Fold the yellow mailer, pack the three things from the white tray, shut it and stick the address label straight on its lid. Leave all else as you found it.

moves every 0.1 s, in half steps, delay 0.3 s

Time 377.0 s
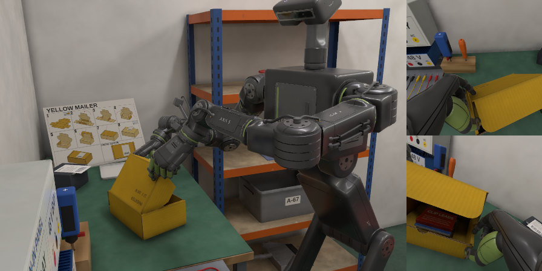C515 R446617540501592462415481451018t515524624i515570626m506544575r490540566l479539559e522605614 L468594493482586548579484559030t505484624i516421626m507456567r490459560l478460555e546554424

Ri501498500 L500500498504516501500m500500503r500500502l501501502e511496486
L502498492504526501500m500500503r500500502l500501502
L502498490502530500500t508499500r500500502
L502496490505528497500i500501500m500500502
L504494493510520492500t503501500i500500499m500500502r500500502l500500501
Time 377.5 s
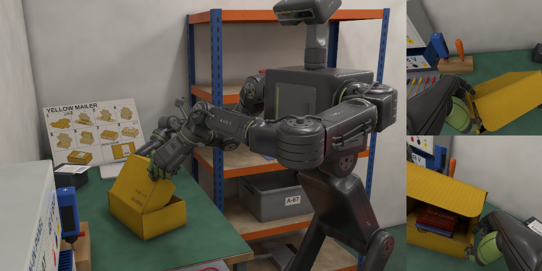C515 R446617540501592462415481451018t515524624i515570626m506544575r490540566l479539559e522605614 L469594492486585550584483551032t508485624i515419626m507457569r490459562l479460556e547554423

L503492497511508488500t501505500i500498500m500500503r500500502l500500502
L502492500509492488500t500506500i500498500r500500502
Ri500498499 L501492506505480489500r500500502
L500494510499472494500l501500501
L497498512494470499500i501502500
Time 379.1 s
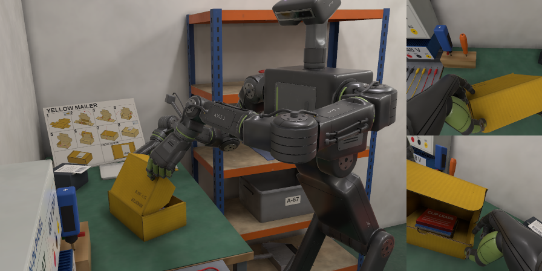C515 R446617540502592461415481451018t515524624i515570625m506544575r490540566l479539559e522605614 L468593494486584553575474561038t515489624i515417625m507457574r490459566l479461560e545551426

L511514506478500528500l500500499
R505512497 L511516506477500530500t500494499i500508499
L511518506477500530500
L509518506478498528500t499495500i500507500e490516516
L509516504480498528500t499494500i500507500m500500499e487512524
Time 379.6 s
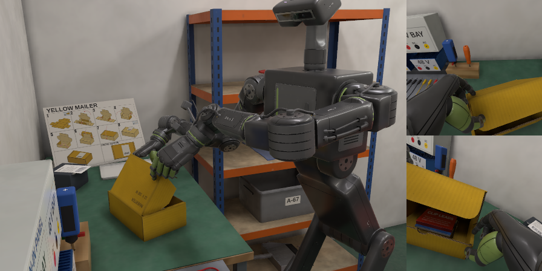C515 R446617540501592461415480451018t515524624i515570626m506544575r490540566l479539559e522605614 L469596495463586534576507565027t516481624i516423625m507456571r490459563l479461557e543552428

Ri500498499 L507518504479498530500
L507520504477498530500t500494500i501508499
L505514503483500523500t500494499
L502508500491500512500t499494499i501508498r500500499
Ll500500499
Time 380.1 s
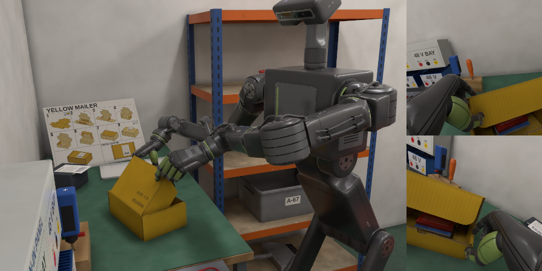C515 R446617540501592461415481451018t515524624i515570626m506544575r490540566l479539559e522605614 L470600496439578516568540561021t515478624i515427625m507456570r490459563l479461557e540557433

L500502498m500500499r500500498
Lm500500498r500499498l500499498
Lm500500497r500499498
L506512501492500507500m500500497r500499498l501499498
L511526505484500517500t499498500i500505500m500499498e500544518
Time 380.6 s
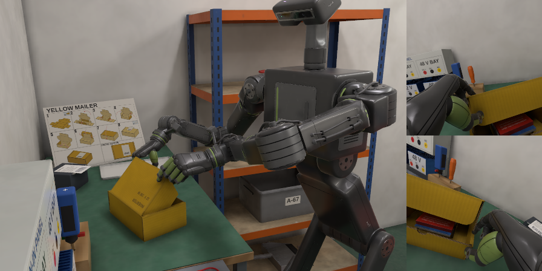C515 R446617540501592461415481451018t515524624i515570625m506544575r490540566l479539559e522605614 L470601496433573512564550558018t515475624i515429625m507456570r490459562l478461556e540558434

L514534509480500524500t499499500i500504500l500500499e503562523
L516538510480498526500i500503500m500500501e507568526
Ri500498500 L513538507483498523500t500499500i500501500m500500501e511566523
L511536505486500519500m500501500e514560519
L508528502489500514500e512542513
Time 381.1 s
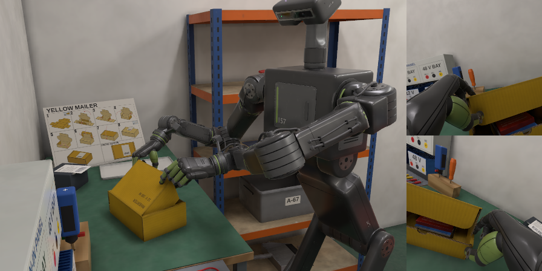C515 R446617540501592461415481451018t515524624i515570625m506544575r490540566l479539559e522605613 L472605497425566505558562553018t515476624i515429625m507456566r490458560l479460554e540566437

Le507520508
Li500502499
hold
hold
Ri500497501 L499500496504498493500e505506495
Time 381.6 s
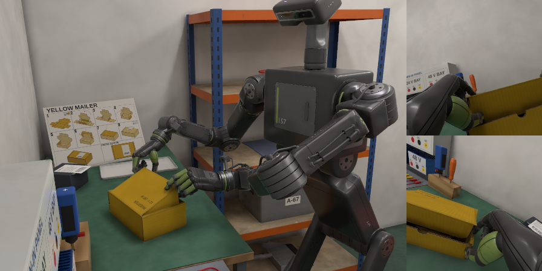C515 R446617540501592461415481451018t515524624i515570625m506544575r490540566l479539559e522605614 L474611499416554498547576545020t515476624i515428625m507457567r490458559l478460554e542578441

L500498498512498482500t500500499i501501500e516514485
R502500502502500498500 L502496498516500475500
R496482507504500501500 L504494499518500473500t500500499
R487466514504502509500i500497499 L504496501518498473500t500499500
R479458522504508519500i500501499 L507500504516498473500t499500500i500501500
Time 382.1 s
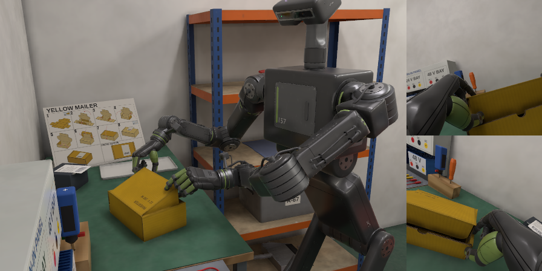C515 R446617540501592461415481451018t515524624i515570626m506544575r490540566l479539559e522605614 L474611499419559500552570548021t515477624i515427625m507457567r490458559l478460554e544579440

R476464525505512524500 L511506506514500474500t500501500i500501499
R474470525505514526500 L512516509512498474500
R474474527504516528500i500502500 L510522508507496477500
R472474527504516529500 L509524506504498482500
R472476527506516530500 L505524503503498486500i499503500e497504505
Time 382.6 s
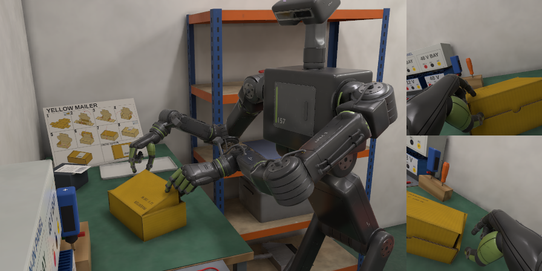C515 R440609546486593465416470455017t515524624i515569625m506544575r490540566l479539559e522603615 L476613500438578511567545559024t515479624i516423625m507457567r490458559l478460554e546580437

R472476525506516530500 L504524501502498490500i499504500e497502505
R472476525504516528500 L504516501501500494500
R472474525504516528500
R480482518504512521500 Li500504500
hold
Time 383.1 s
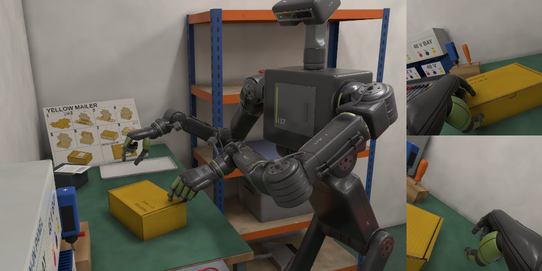C515 R430603554456586474421449466018t515524624i516570625m506544575r490540566l479539559e527608612 L478619502450585513571533562025t515480623i515424625m507457567r490458559l478460554e546581439

Li500505500
hold
hold
Rt500499501i500502501m500499501 Li500506499
Rt500491502i501512502m500501513
Rt500478501i502521501m499515535
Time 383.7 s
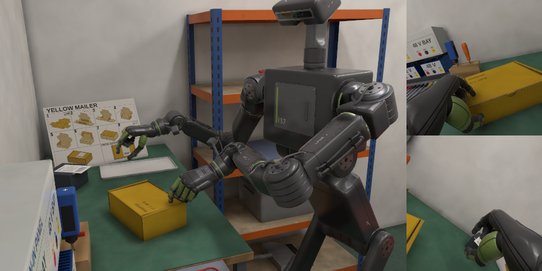C515 R426600557445581479425441471018t515524624i516570625m506544575r490540566l479539559e528610610 L478619502450586513572533562025t515480623i515424625m507457567r490458559l478460554e546581439

Rt500470499i505528499m499545547
Rt500473497i506525497m500554536
Rt500483497i506515497m502548516
Rm501526502 Li500506499
hold
R502496500t500501500i501499501m500501500
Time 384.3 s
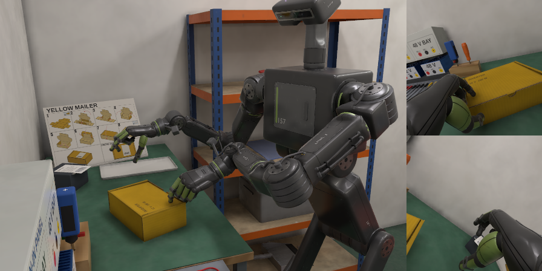C515 R426600557445581479425441471080t515495625i520600626m505580623r490540566l479539559e528610610 L478619502450586513572533562025t515480623i515424625m507457567r490458559l478460554e546581439

R500498502500502502500t500503501i500497501m500497500r500500499 Li500507500
R493502505499506506500t500510502i500493502m500492500r500500497l500500498
R489504506498510508500t500506502i500496501m500499500r500500499l500500501
R489506506500510508500t500509502i500496501m500499500r500500499l500500499
R490506506501510506500t500502500i500499500m500498500r500500501l500500501 Li501507499
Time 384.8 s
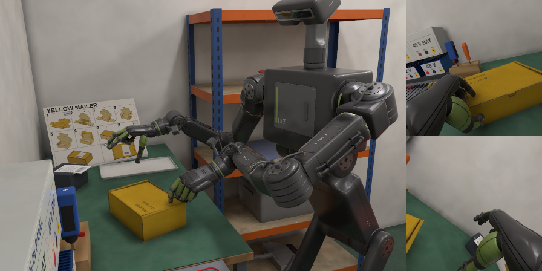C515 R426600557444580479425441471096t515489623i524604625m506604625r490540566l479539559e528610609 L478619502450586513572533562025t515480623i515424625m507457567r490458559l478460554e546581439

R490506506501510506500t500511501i500495501m500492500r500500499l500500498
R489504506498510508500t500499499i500497499m500495500r500500501l500500501
R489504506498510508500t500500499m500497500 L504504501502500498500
R490504508500510508500i500499499m500498500
R490506506501510506500t500501500
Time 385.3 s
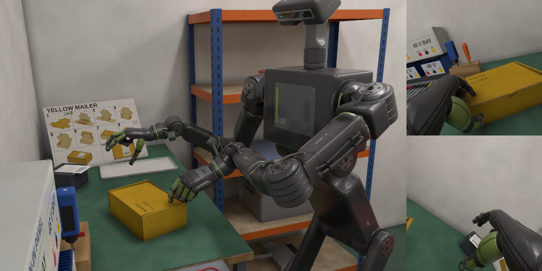C515 R422602559438577484427436478083t515500626i524598626m506598625r490540565l479539559e530615603 L478619502450585513572533562024t515480623i516425625m507457567r490458559l478460554e546581439

R489504506501510506500t500514501i500492501m500491500r500500499l501500498 L502486500500500498500
R489504506498510508500t500503500i500495500m500495500r500500501l501500500 L502458500t500501501i499506499m500500503r500501503l501501503
R490504506498510508500i500496500m500495500 L493440496498506500500t500498500i499501500m500500507r500501506l501501505
R490504506500510508500t500497499i500498500m500498500r500500501l500500501 L482446490492512498500t500501501i499498501m500500507e487456483
R490504506500510508500t500500499i500496500m500496500 L473464484487518495500t500498500i500500501l500500503
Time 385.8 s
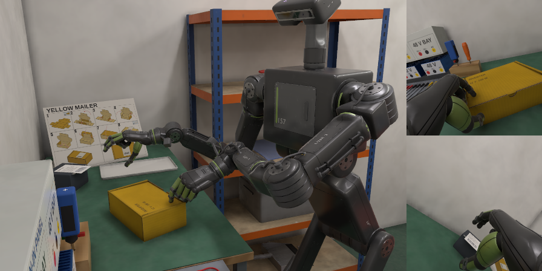C515 R418604561432572490429431485075t515502625i524594626m506592625r490540566l479539559e532618595 L478619502450586513572532562022t515480623i516428625m507457567r490458559l478460554e546581439

R490506506501510506500t500503500m500496500 L467480483485520495500t501493499i501506499m500499500r499500500l500499500
R489506506501510506500t500504500i500497500m500496500 L467486483487522495500t500495499i500504499m500500501r500500501l500500501
R489504506498510508500t500505500i500496500m500496500 L467488483487522495500t501486497i502513497m500500498r500500498l500500499
R490504506498510508500i500496500m500495500 L467490483485522495500t499502501i499498501m500500501r500500501l500501501
R490504506501510506500t500505500i500496500m500495500 L467490485485522495500t501490498i501509498m500500499r500500499l500500499e496464489
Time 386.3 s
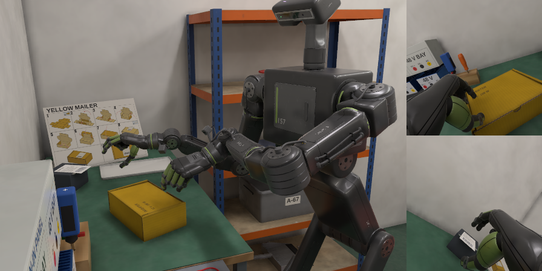C515 R414606563426567496433426492065t515505624i523586626m506585625r490540566l479539560e533622586 L472608499455589511580534550020t515478624i515430625m507457573r490459565l479461559e543571434

R489504506501510506500t500504500i500495500m500495500 L468490485487522495500t499502502i498497502m499500502r500500502l500500501e495466493
R489506506498510508500t500505500m500496500 L469492483487520495500t500497500i500503500m499500501r500500501e495466495
R490504506498512508500t500504500i500495500m501496500 L467492483485520495500t501488497i502512497m500500498r500500498l500500499
R490504506500510508500t500505500i500495500m501496500 L467490485485522495500t500496499i500504499m500499500r500501500l501500500
R488504508501510506500t500504500i500494500m500495500 L468490485487522495500t501487496i502512496m500500498r500500498l501500498
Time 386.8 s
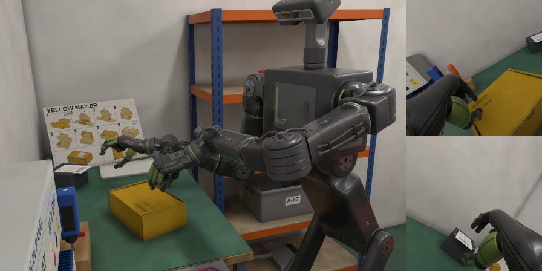C515 R410608565422563503437422499052t515512625i523581626m506578626r490540566l479539560e533623575 L462606495462592507590535527005t516468623i516439624m507457573r490459565l479461559e543562431

R488504508501510506500t500505500i500494500m500495500 L469490483487522495500t499504503i499495503m500500502r500500502l500500501
R490504506500510508500t500504500i500494500m500495500 L478492487489516495500t500494498i501506498m500501500r500499500l500500499
R490504506498510508500t500506500i500495500m500496500 L491494494t499506503i498494503m500500502r500500502l500500501
R489504506499510506500i500495500m500496500 Lt501492497i501508497m500500499r500500499l500500499
R489504506501510506500t500505500 Lt500505502i499494502m500500501r500500501l500500501
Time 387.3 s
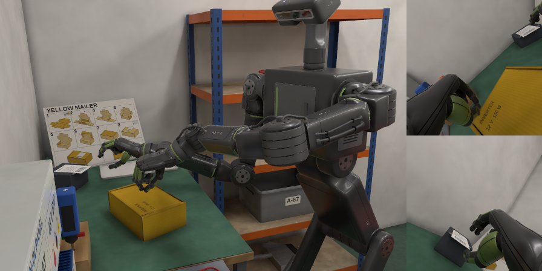C515 R406610567419557510443418505039t515518625i523573626m506571625r490540566l479539560e532623564 L453604490469595501595531503000t516460621i517447623m506457572r490460564l479461558e541554431

R493504503501508506500t500505500 Lm500500501
Rt500509498i500495498m500495498r500500498l500500498 Lt499506502
Rt501514496i499493498m500493497r500500497l501500497
Rt500501500i500501500m500501500r500500501l501500500
Rt500496501r500500501l500500501
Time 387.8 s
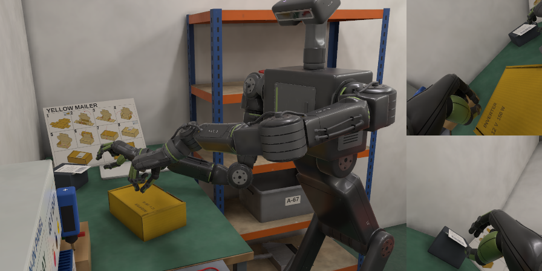C515 R402612569417552517449415510026t515525625i523566626m506566625r490540566l479539560e529621552 L451604489469595500595531500000t516463623i516443624m506457574r490460566l479461559e541553431

R489508504t499493502r500500502e487498505
R468526507l500500501e468492505
R457532511e457486499
R455526511i500499500m500499500
R459514509
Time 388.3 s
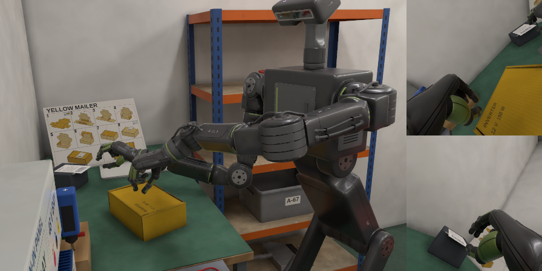C515 R401613569416552517449415510021t515529624i523566625m506566625r490540566l479539559e528621552 L451604489469595500595531500002t515466624i516441625m506457575r490459566l479461559e541553431

R463504508t500501500
R465498509t500504500i500499500m500499500r500500499
R466494507t501507498i500497499m500498499r500500497l500500498
R476496505t500500501i501500500m500499500r500501500l500501500
R491496502t500498500r500500501l500500501
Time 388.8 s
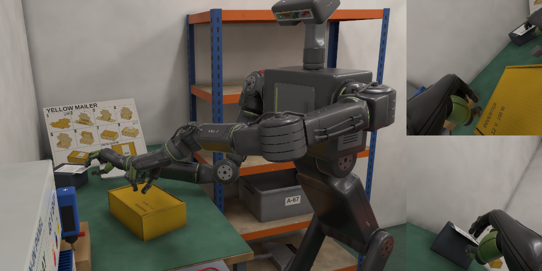C515 R389619572416552517449415510022t515528624i523565625m506565625r490540566l479539560e517616552 L451604489469595500595531500002t515466624i516441625m506457575r490459566l479461559e541553431

Ri500501501m500501501l500500501
Rt500501500m500499500
Rt500504500i499495500m500495500
Ri500494500
Rt500504500i500494500m500495500
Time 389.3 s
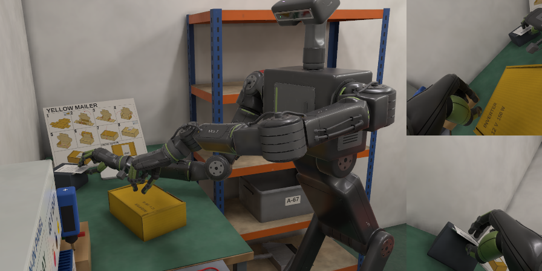C515 R383619573416552517449415510019t515530624i524565625m506564625r490540566l479539560e511614552 L451604489469595500595531500002t515466624i516441625m506457575r490459566l479461559e541553431

Rt500504500i500494500m500495500
Ri500494500m500495500
Rt500504500i500494499m500495500
Rt500504500i500494499m500495500
Rt500504500i500497500m500495500
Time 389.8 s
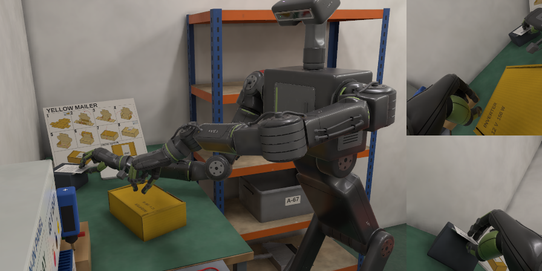C515 R383619573416552517449415510007t515535624i524557626m506557625r490540566l479539560e511614552 L451604489469595500595531500002t515466624i516441625m506457575r490459566l479461559e541553431

Rt500505500i500499500m500499500
Rt500504499i499498499m500498499r500500499
Rt500508497i498496498m499497498r500500497l501500497
Rm499496497
Ri499495498r500500497
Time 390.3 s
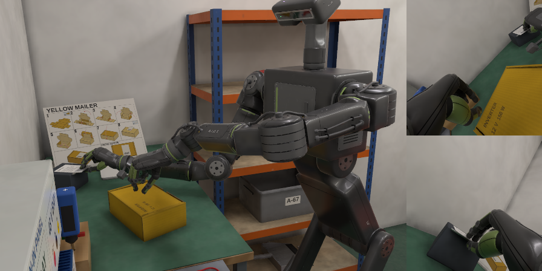C515 R383619573416552517449415510001t515537625i524553626m507553626r490540566l479539560e511614552 L451604489469595500595531500002t515466624i516441625m506457575r490459566l479461559e541553431

Rt501505498m500496498r500500497l500500497
Rr500500497
Rr500500497
Rr500501497l500501498
hold
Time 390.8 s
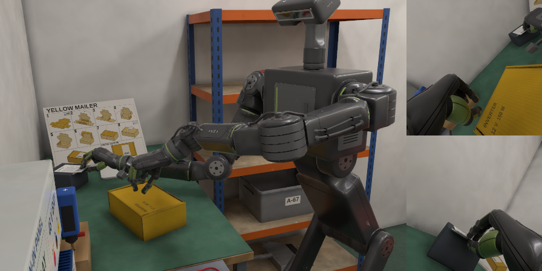C515 R383619573416552517449415510000t515539624i524553626m506553625r490540562l479539556e511614552 L451604489469595500595531500002t515466624i516441625m506457575r490459566l479461559e541553431

hold
R504490499r499501499l500501499
R507478497
R511458498
R517440498
R522428494e510510529
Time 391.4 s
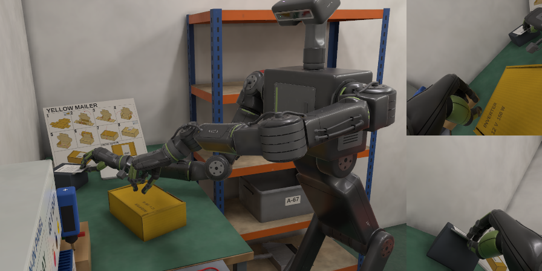C515 R383618573416552517449415510000t515539624i524553625m506553625r490541558l478540553e511614552 L451604489469595500595531500002t515466624i516441625m506457575r490459566l479461559e541553431

R523428491500498500500e508510537
R533440481500492500500
R551456462500484500500
R568472449500476500500
R576486441500472500500
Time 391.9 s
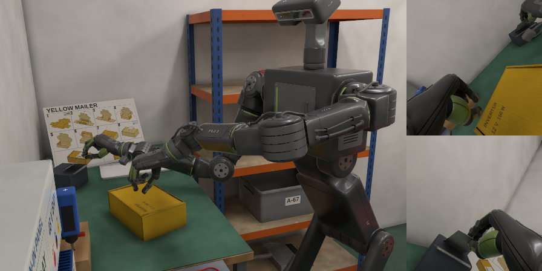C515 R387604572416552517449415510000t515539624i524551625m506552625r490541558l478541553e514616559 L452604489469595500595531500002t515466624i516441625m506457575r490459566l479461559e541553431

R577494437500472500500
R575496439500472500500
R575498439500470500500
R575498439500470502500
R574496440500470502500
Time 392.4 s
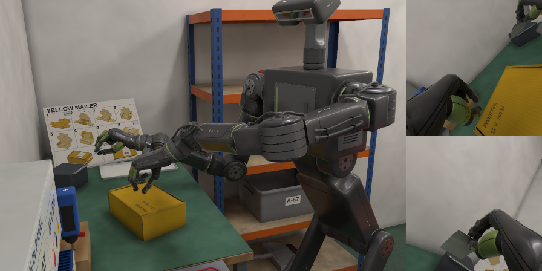C515 R404597558415553499447415499000t515539624i524551625m506552625r490541558l478541553e527622575 L451604489469595500595531500002t515466624i516441625m506457575r490459566l479461559e541553431

R576496441500470500500
R576496441500470500500
R574496440500472500500
R573496438500472500500
R573498438500470500500
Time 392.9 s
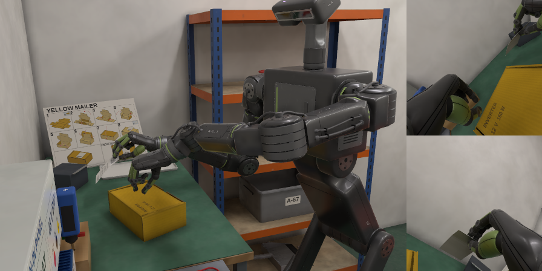C515 R427597539419553474450415483000t515539624i524551625m506552625r490541558l478541553e540621592 L451604489469595500595531500002t515466624i516441625m506457575r490459566l479461559e541553431

R574498440500470500500
R574496440498472500500
R555496455498478500500
R525498481
hold
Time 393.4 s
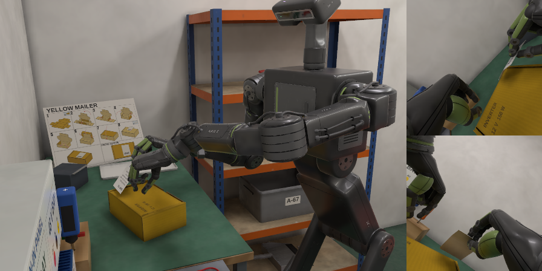C515 R445597523428553455456415471000t515539624i524551625m506552625r490541558l478541553e544618600 L451604489469595500595531500002t515466624i516441625m506457575r490459566l479461559e541553431

hold
hold
hold
R497506493
R492518488
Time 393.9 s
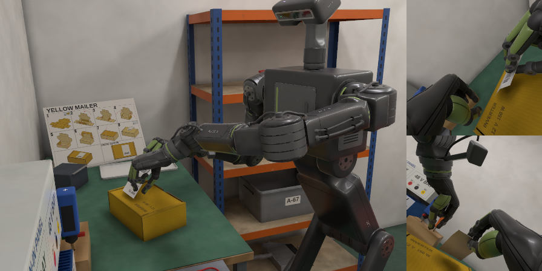C515 R453597517433553448458415468000t515539624i524551625m506552625r490541558l478541553e545617602 L451604489469595500595531500002t515466624i516441625m506457575r490459566l479461559e541553431

R497522493
R507524504
R514524509
R516522510
R516522510
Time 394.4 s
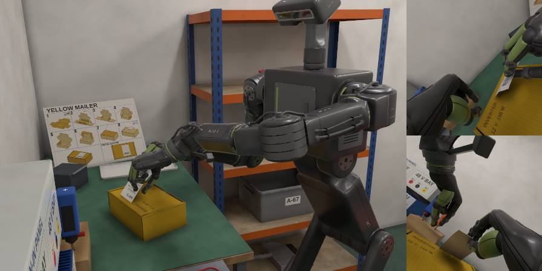C515 R451600516433553448458415468000t515539624i524551625m506552625r490541558l478541553e545618600 L451604489469595500595531500002t515466624i516441625m506457575r490459566l479461559e541553431

R514524509
R513526507
R513528507
R511526505
R507526504
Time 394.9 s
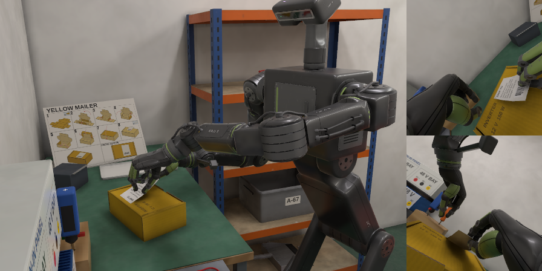C515 R455608519432552448459415468000t515539624i524551625m506552625r490541558l478541553e553617602 L451604489469595500595531500002t515466624i516441625m506457575r490459566l479461559e541553431

R506516501t499504499i499498499r500501499
hold
hold
hold
L480508526500506500500
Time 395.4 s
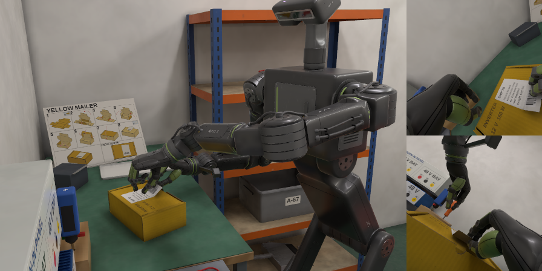C515 R457615520432552448459415468000t515539624i524551625m506552625r490542558l478541553e556617602 L451604489469595500595531500002t515466624i516441625m506457575r490459566l479461559e541553431

L456518554500512498500
L447522566501514496500e465530574
L448522562500512498500e473550578
L461530549500510500500e483552568
L475536531500506500500e492546554
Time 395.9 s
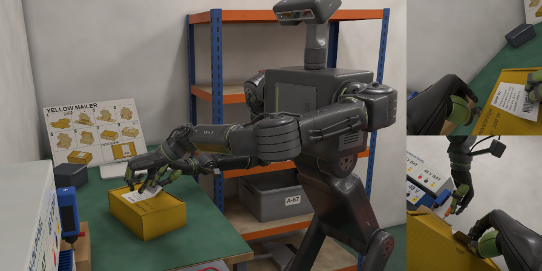C515 R457615520432553448458415468000t514539624i523552625m506552625r490542557l478541553e557617602 L446606495470596501595530496002t515466624i516441625m506457575r490459566l479461559e537555438

L489532514e499536533
L499526504e501524516
L502516498500500500500e503512507
Rt501505498 Lt501502501
L498514498500500500500t501504502
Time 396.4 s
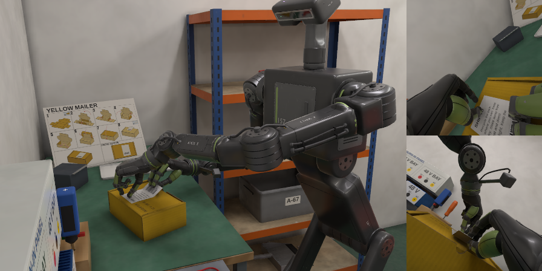C515 R457615520433553448458415468000t515539624i523552625m506552625r490542557l478541553e557617601 L436615506473596504595528489001t515465624i516441625m506457575r490459566l479461559e533566453

Lt501505502
R500498500t501504499m500498499 L500514498
R500496500t500501500i500499500m500499500 Lt502506502
R500496500t500499500i500501500m500501500
R507496506t500497500i500504500m500504500 Lt502507502
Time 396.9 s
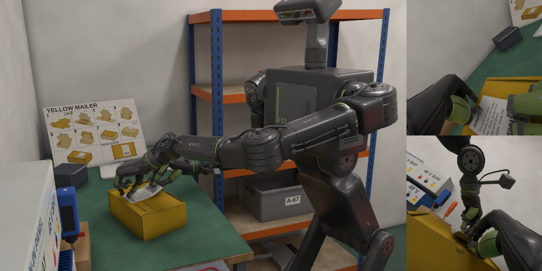C515 R457615520432552448459415468000t514539624i523552625m506552625r490542557l478541553e556617602 L437615506472596504595528488000t514463624i516441625m506457575r490459566l479461559e533567454

R514498511t499500500i500501500m500501500
R520496513t500498500i500502500m500502500 Lt501508502
R523494515t499495500i500506500m500507500r500500501l500500501
R525494518t500493500i500507500r500499504l500499504 Lt499508502
R523496515t500493500 Lt497509502
